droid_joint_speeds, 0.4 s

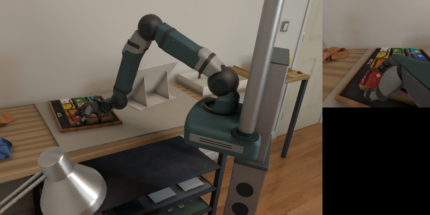R joints 1 57 108 -44 58, 688 20 37, 53 50 -68, 71 -70 4, 38, tips 15 11 124, 15 84 126, 7 44 63. Torso joints 660. Base. Camera -82 1109 708, 29 -86 -41, -93 -35 8

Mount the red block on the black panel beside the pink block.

[0.01, -0.23, 0.18, 0.06, -0.10, 0.48, 0.000, -0.027, 0.000, 0.001, 0.022, 0.000, 0.000, -0.001, 0.011, 0.000, 0.000, 0.000, 0.000]
